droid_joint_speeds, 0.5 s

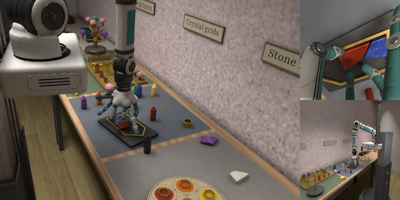R joints -37 54 127 -4 -1 8, 334 208 852, 0 0 -100, 83 55 0, 49, tips 0 -32 146, 106 -35 135, 19 26 147, -19 27 146, -110 -36 132. Torso joints 867. Base. Camera 104 -775 1480, 29 84 -46, 95 -30 6

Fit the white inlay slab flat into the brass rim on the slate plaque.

[0.09, -0.15, 0.06, 0.00, 0.09, -0.04, 0.69, 0.000, 0.000, 0.000, 0.000, 0.001, 0.002, 0.000, 0.000, 0.000, 0.000, 0.000, 0.000, -0.006, -0.001, -0.006, 0.000, 0.000, 0.000, 0.000]
